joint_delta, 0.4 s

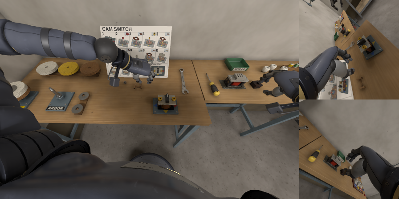R joints 100 94 -105 131 26 -41 51, 518 -380 1063, 54 -19 -82, 83 25 50, 30, tips 15 24 125, 24 69 125, 6 69 125, -10 40 66, -21 39 60. L joints 120 56 -123 127 84 -33 -3, 465 130 1017, 27 3 -96, -32 95 -6, 25, tips 15 -27 124, 23 -67 126, 6 -67 126, -10 -40 66, -21 -39 59. Torso joints 696. Head 14 56. Camera 119 17 1395, 54 13 -83, 24 -97 0

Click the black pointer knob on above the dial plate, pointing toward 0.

R501500501499504500497501t500500500i500499500m500500500r500500500l500501500 L489711494520420507358501t500500500i500500500m500500500r500500500l500500500 T499 E499500
